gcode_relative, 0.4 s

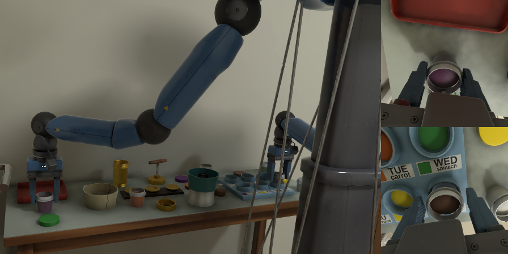R 438 -139 58, 0 0 -100, 23 -97 0, 66. L 270 693 42, 0 0 -100, 17 -99 0, 53. Base. Camera -794 512 488, 96 -22 -19, -21 -97 8

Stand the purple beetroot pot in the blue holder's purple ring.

T1 G91 G1 X-1.1 Y-5.2 Z31.6
T2 G91 G1 X8.6 Y-41.2 Z61.7 A-0.1 B0.0 C0.0 S46.6
